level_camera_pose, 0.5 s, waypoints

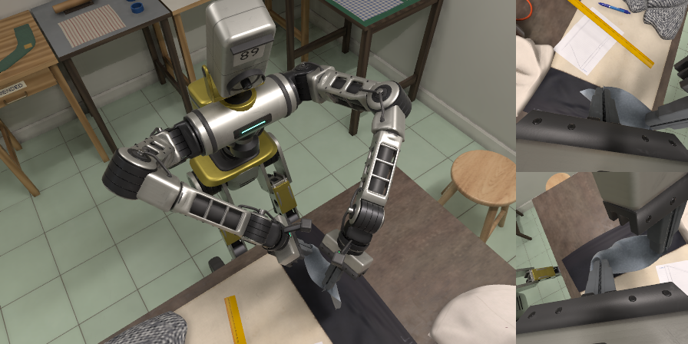R 46 973 503, 55 82 16, 28 0 -96, 2. L 94 973 415, -37 87 -33, -66 0 75, 2. Base. Camera 1952, -6 79 61, 100 8 0
R511743376555582516528500404002 L524743354463587467434500575002 B500500500

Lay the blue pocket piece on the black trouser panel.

R506744373555582516528500404000 L519744351463587467434500575002
